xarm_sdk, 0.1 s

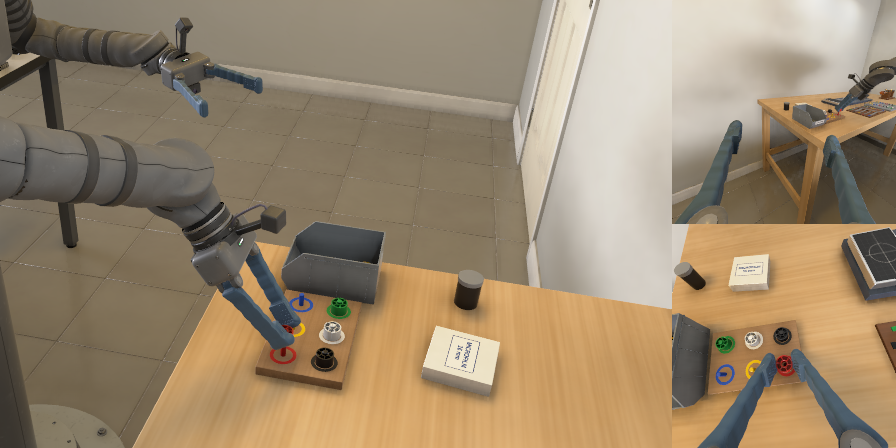R 626 -332 60, 57 -9 -82, -15 -99 0, 23. L 474 247 154, 75 -66 -7, -66 -74 -12, 124. Camera 661 -1083 690, 3 85 -52, 100 2 8
right.set_servo_cartesian([626.1, -331.8, 59.8, 180.0, -34.9, -8.6])
right.set_gripper_position(159)
left.set_servo_cartesian([473.5, 247.4, 154.0, -121.5, -82.2, -100.1])
left.set_gripper_position(850)

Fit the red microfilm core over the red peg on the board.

right.set_servo_cartesian([626.1, -331.8, 57.4, 180.0, -34.9, -8.6])
right.set_gripper_position(99)
left.set_servo_cartesian([473.6, 247.5, 154.0, -121.5, -82.2, -100.1])
